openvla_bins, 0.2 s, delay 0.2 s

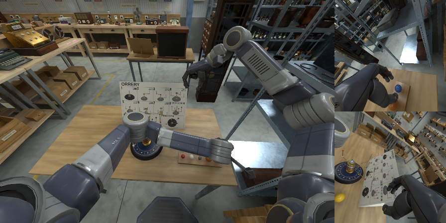R 123 -122 544, 0 69 73, -87 -36 34, 38, tips 15 20 124, 24 73 125, 6 73 125, -10 40 66, -21 39 60. L 264 221 554, 0 69 73, -74 49 -46, 38, tips 15 -20 125, 23 -73 126, 6 -73 125, -10 -41 66, -22 -39 59. Base. Camera 1483, 0 -69 -73

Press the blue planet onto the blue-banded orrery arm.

128 128 128 128 128 128 100 128 128 128 128 128 128 128 128 128 128 128 128 128 128 128 128 136 136 128 128 128 101 128 128 128 128 128 128 128 128 128 128 128 128 128 128 128 128 128 128
